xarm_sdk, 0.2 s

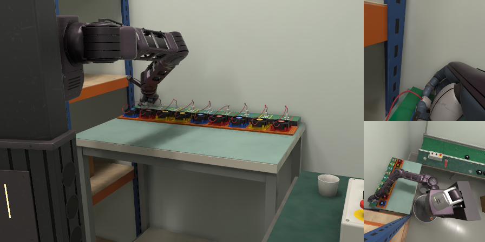R 672 -56 30, 23 50 -84, 97 -19 15, 3, tips 15 27 90, 15 49 91, 5 38 53, -9 36 47, -18 35 42. Base. Camera -884 -584 379, 94 22 -25, 22 -98 -3
arm.set_servo_cartesian([671.9, -55.7, 30.1, 169.7, -31.7, 84.3])
arm.set_gripper_position(37)
arm.move_thumb(15.0, 27.0, 90.4)
arm.move_index(15.3, 48.6, 91.5)
arm.move_middle(5.4, 37.6, 52.9)
arm.move_ring(-8.9, 35.6, 46.8)
arm.move_little(-18.5, 34.9, 42.4)
base.move(0.0, 0.0, 0.0)

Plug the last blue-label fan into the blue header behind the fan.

arm.set_servo_cartesian([671.8, -55.8, 30.1, 169.5, -32.9, 84.4])
arm.set_gripper_position(0)
arm.move_thumb(15.6, 32.8, 87.5)
arm.move_index(16.3, 42.7, 89.0)
arm.move_middle(5.4, 37.7, 52.8)
arm.move_ring(-9.1, 35.8, 46.6)
arm.move_little(-18.1, 35.0, 42.3)
base.move(0.0, -0.1, 0.0)
